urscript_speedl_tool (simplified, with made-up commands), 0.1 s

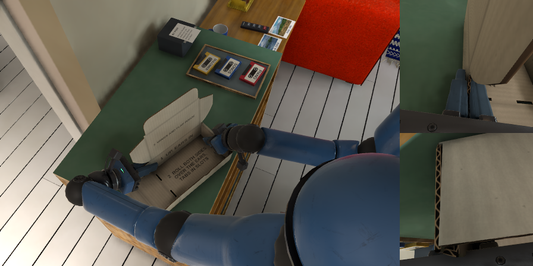R 33 880 515, -44 77 45, -73 -1 -69, 17. L -148 864 411, 72 45 54, 61 -4 -79, 6. Base. Camera 903, 0 85 52, 100 0 0

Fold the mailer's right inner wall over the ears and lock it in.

right: speedl(in_tool([0.000, 0.000, 0.000, 0.00, 0.00, 0.00]), a=5)
right: rq_move(255)
left: speedl(in_tool([0.000, 0.000, 0.000, 0.00, 0.00, 0.00]), a=5)
left: rq_move(255)
set_base([0.000, 0.000, 0.00])
